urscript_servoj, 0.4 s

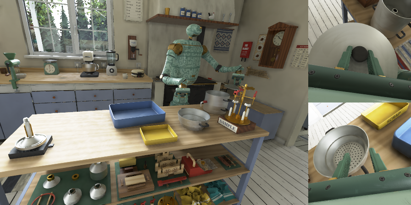R joints 4 24 10 95 148 66 34, 482 -546 144, 59 -59 -54, -74 -67 -7, 46. L joints 35 39 -28 88 102 -76 155, 543 209 215, 35 -67 -66, -89 -46 -1, 35. Torso joints 435. Base. Camera 1191 -1419 529, -72 60 -35, 62 78 5
servoj([0.0729, 0.4234, 0.1777, 1.6640, 2.5772, 1.1473, 0.5861]) # right
rq_move(149) # right
servoj([0.6091, 0.6843, -0.4894, 1.5441, 1.7842, -1.3307, 2.7050]) # left
rq_move(174) # left
set_torso([0.435])
set_base([0.000, 0.000, 0.0000])

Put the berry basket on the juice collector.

servoj([0.2090, 0.4490, 0.2540, 1.4890, 2.7385, 1.2311, 0.5924]) # right
servoj([0.6087, 0.6853, -0.4886, 1.5453, 1.7855, -1.3306, 2.7050]) # left
rq_move(197) # left
set_base([0.000, 0.000, 0.0001])
